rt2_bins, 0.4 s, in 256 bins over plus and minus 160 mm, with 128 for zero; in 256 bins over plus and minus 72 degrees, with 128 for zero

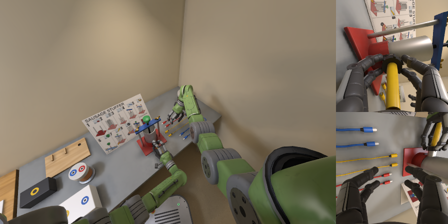R 620 -160 141, -15 32 -93, -42 83 36, 59, tips 18 -38 147, 18 37 147, -18 38 147, -18 -38 147. L 473 1 76, 90 44 0, 10 -20 98, 39, tips 19 28 146, 18 -28 146, -18 -29 146, -18 30 146. Base. Camera 111 -16 828, 65 -12 -75, -18 -98 0

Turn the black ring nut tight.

0 128 128 128 128 128 128 135 128 128 128 128 128 128 128 128 128 128 128 128 128 128 128 124 125 128 234 128 117 124 128 145 122 128 144 122 128 110 122 128 128 128
